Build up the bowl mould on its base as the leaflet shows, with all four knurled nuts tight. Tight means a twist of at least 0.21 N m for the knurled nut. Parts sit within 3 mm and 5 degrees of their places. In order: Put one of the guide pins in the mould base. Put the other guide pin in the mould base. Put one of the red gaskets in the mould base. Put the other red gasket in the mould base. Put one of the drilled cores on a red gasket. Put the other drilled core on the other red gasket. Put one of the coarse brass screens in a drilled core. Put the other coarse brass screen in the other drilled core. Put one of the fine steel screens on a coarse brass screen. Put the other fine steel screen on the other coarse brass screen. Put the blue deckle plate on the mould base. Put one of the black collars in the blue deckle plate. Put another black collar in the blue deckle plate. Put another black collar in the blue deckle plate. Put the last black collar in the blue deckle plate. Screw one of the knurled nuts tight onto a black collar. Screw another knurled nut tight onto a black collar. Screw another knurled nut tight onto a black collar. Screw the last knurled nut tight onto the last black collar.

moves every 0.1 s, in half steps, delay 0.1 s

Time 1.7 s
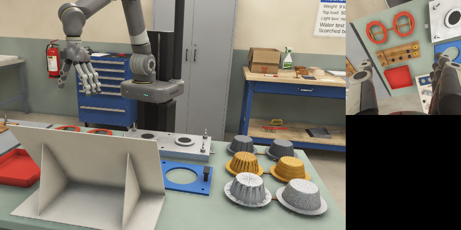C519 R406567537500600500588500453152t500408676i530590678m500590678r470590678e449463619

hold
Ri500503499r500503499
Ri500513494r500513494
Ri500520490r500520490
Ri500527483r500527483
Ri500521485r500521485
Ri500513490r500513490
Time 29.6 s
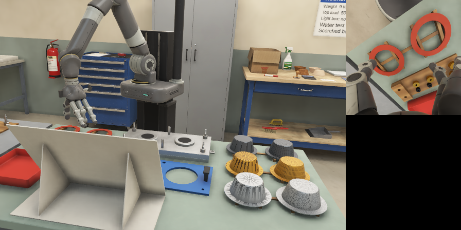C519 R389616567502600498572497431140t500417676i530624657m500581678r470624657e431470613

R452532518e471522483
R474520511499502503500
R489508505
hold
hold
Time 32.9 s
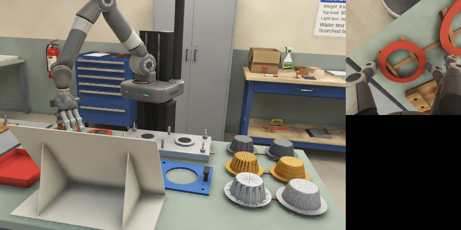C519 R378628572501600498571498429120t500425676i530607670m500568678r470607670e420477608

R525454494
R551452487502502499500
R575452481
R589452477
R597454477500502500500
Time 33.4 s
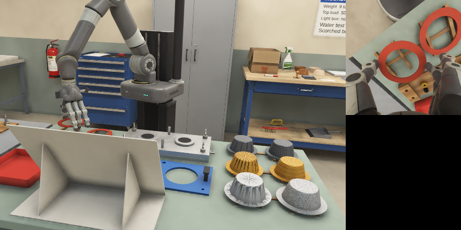C519 R388616569501600499570498429120t500425676i530599675m500568678r470599675e432470613

R598458476
R600462475
R602474474501502497500
R606488474
R606498474
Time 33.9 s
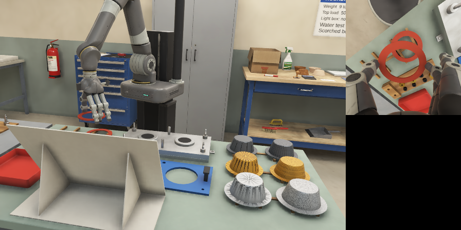C519 R416605562501600498569498427120t500425676i530599675m500568678r470599675e449463621

R606500474
R606500474499502498500
R606500474
R606500474
R606500474501502497500
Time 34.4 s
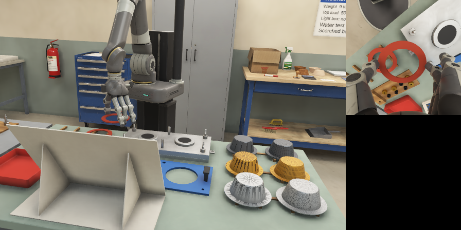C519 R445605555501600498568498426120t500425676i530599675m500568678r470599675e457462621

R606500474
R606500474499502498500
R606500474
R608498473
R606498474500502500500
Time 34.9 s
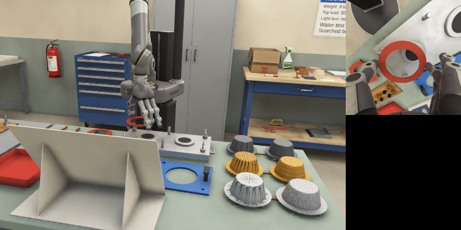C519 R472605548501600499566498425120t500425676i530599675m500568678r470599675e463463615

R606500474
R606504474
R603508473499502498500
R600522475
R592536478
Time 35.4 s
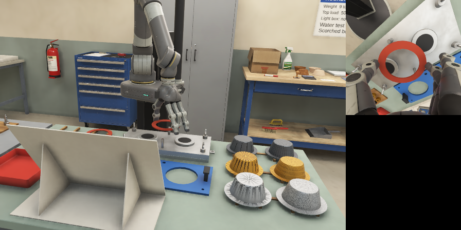C519 R504606540500600499565499424120t500425676i530599675m500568678r470599675e471468604

R574544482499500498500
R553544486
R528534492
R510522496
R502508499
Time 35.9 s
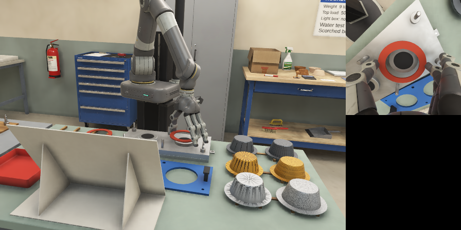C519 R522616536500600499564499423120t500425676i530599675m500568678r470599675e480476591

hold
hold
hold
R500506500
R500512500501502502500
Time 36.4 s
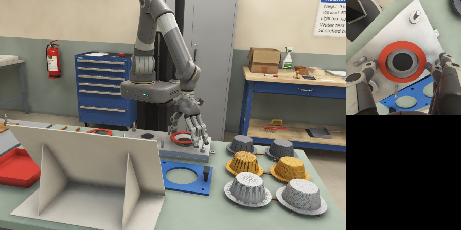C519 R523617535501600498564498424120t500425676i530599675m500568678r470599675e480477590

R500512500
R500508500
R500506500
R500506500
R500506500
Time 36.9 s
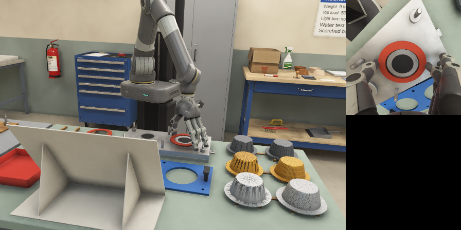C519 R523620535500600499564499423120t500425676i530599675m500568678r470599675e481478589

hold
R499502503
hold
R500502500
hold
Rt500508501m500488501
Rt500503500m500496500
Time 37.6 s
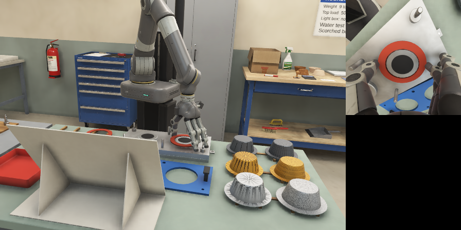C519 R523621535500600499564499423120t500425676i530599675m500568678r470599675e482478588

R500498500t500499500m500501500
R500488500t500498500m500502500
R498472501t500497500m500503500
R492448503t500496500m500504500
R483434506t500494500i500512492m500510500r500512492
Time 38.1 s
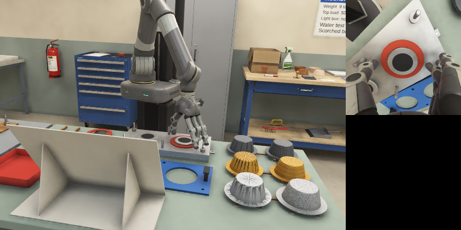C519 R522617536500600499564499423127t500421675i530599675m500571678r470599675e481477590

R460440511500498500500i500519488r500519488
R433456518i500519487r500519487
R413476523t500500501i500513490r500513490
R401490526503498501500
R398498529501496502500i500505496r500505496
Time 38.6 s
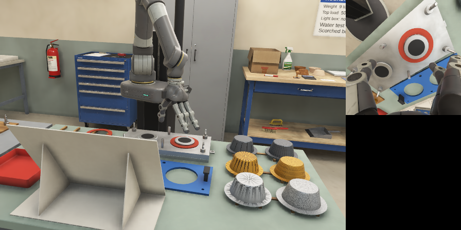C519 R506604540501600498565498424142t500416676i530618662m500581678r470618662e472468603

R398500529t500501500
R398500529500498500500i500505496r500505496
R395500528i500503497r500503497
R395500528503498501500
R398500529i500502498r500502498
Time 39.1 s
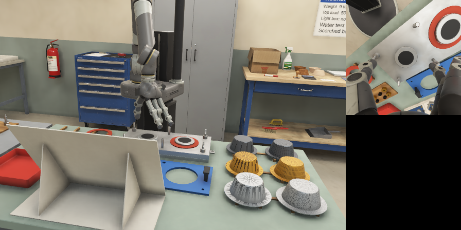C519 R477604548501600498567498426141t500417676i530623659m500581678r470623659e464463615

R398500529501498502500i500504496r500504496
R398500529i500504496r500504496
R397500527500498500500
R398504529500496500500i500504496r500504496
R399516527i500503497r500503497
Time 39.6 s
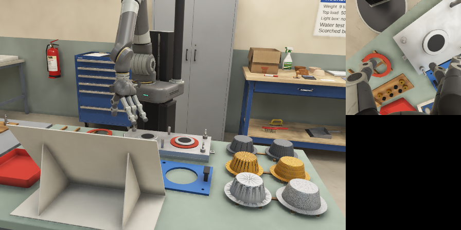C519 R449605556502600498569497427141t500417676i530622659m500581678r470622659e458462622

R404532527501498502500
R412550525
R421562521
R437560516499498503500e458522451
R454550512e467520459
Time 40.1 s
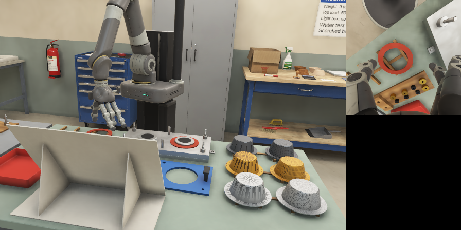C519 R425617563502600499570498429141t500417676i530621660m500581678r470621660e447465615

R475536506i500503497r500503497
R490522504
R498508501
Ri500503497r500503497
hold
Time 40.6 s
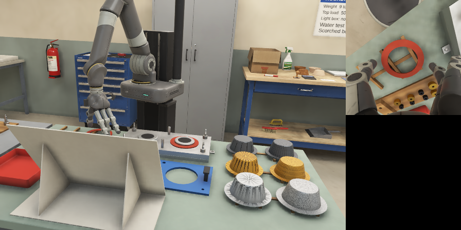C519 R420624564501600499571498429141t500417676i530620661m500581678r470620661e442469608

hold
R500510500i500503497r500503497
R500520500
R500520500i500503497r500503497
R500516500i500507494r500507494
